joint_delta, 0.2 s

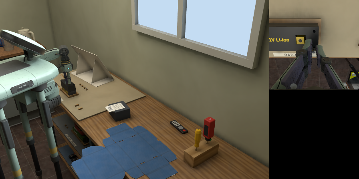R joints -98 108 61 123 -121 -102 -16, 516 175 138, 0 0 -100, -28 -96 0, 8. Torso joints 562. Base. Camera -576 -1372 980, 69 57 -45, 62 -78 -3

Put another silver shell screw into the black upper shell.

R496500509508505511502497 B500500500
